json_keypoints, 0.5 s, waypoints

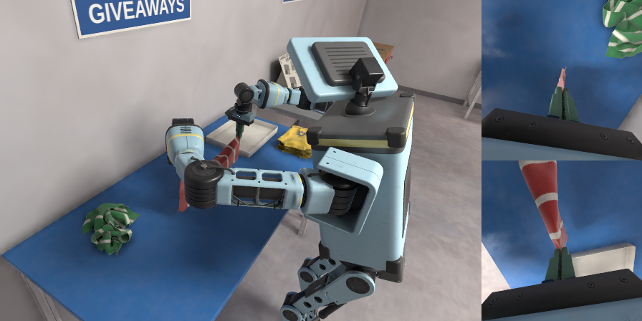R 559 -191 998, 2 0 -100, 100 0 2, 2. L 559 218 996, 1 1 -100, 100 1 1, 2. Base. Camera -23 922 1694, 37 -74 -56, -87 -50 8
{"right": {"points": [556.4, -191.0, 1118.0, 548.0, -191.1, 997.8, 570.5, -191.2, 998.3]}, "left": {"points": [557.0, 217.3, 1115.5, 570.0, 218.4, 995.7, 547.6, 218.3, 995.4]}, "base": [0.0, 0.0, 0.000]}

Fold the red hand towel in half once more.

{"right": {"points": [499.0, -192.3, 1075.7, 501.2, -191.8, 955.3, 521.1, -191.9, 957.3]}, "left": {"points": [499.3, 217.6, 1069.1, 520.4, 218.4, 950.5, 500.5, 218.2, 948.7]}, "base": [0.0, 0.1, 0.000]}
